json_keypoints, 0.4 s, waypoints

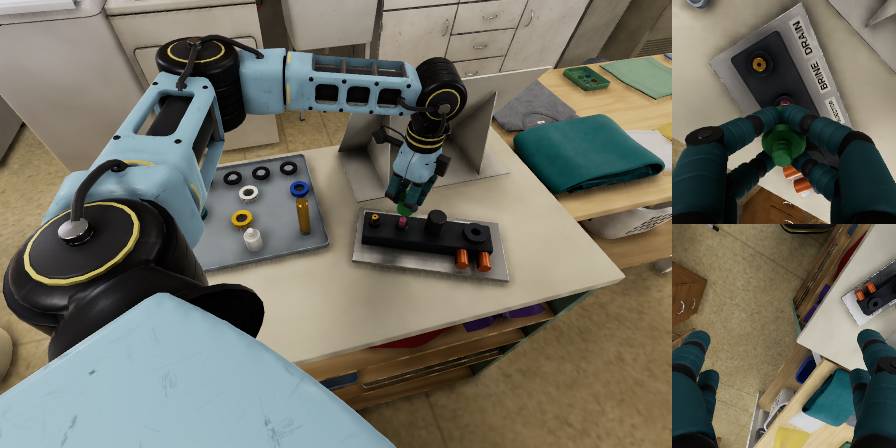R 541 -179 489, 0 0 -100, 0 100 0, 112, tips 19 -66 131, 19 66 131, -19 66 131, -19 -66 131. L 494 262 136, -1 0 -100, 99 15 0, 0, tips 21 5 128, 19 -10 129, -19 -9 129, -19 9 129. Base. Head 46 52. Camera 107 55 597, 42 44 -79, 72 -69 0
{"right": {"points": [540.8, -178.6, 608.6, 540.7, -244.6, 488.7, 540.7, -112.9, 488.5], "thumb": [18.6, -65.8, 131.2], "index": [18.6, 65.7, 131.2], "middle": [-18.6, 65.7, 131.2], "ring": [-18.6, -65.7, 131.2]}, "left": {"points": [495.1, 261.0, 256.3, 504.4, 263.0, 136.3, 484.6, 260.1, 136.4], "thumb": [21.1, 5.0, 127.8], "index": [18.6, -9.9, 129.4], "middle": [-18.6, -9.0, 129.1], "ring": [-18.6, 9.4, 129.2]}, "base": [0.0, 0.0, 0.000], "head": [0.806, 0.907]}

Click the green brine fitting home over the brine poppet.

{"right": {"points": [540.7, -178.3, 608.4, 540.6, -244.1, 488.4, 540.7, -112.4, 488.5]}, "left": {"points": [495.3, 260.6, 247.9, 504.9, 262.4, 127.9, 485.1, 259.6, 128.0], "thumb": [18.1, -8.2, 120.8], "index": [18.6, 15.2, 114.4], "middle": [-18.6, 15.1, 114.1], "ring": [-18.6, -15.7, 114.1]}, "base": [0.4, -0.1, 0.000], "head": [0.804, 0.907]}
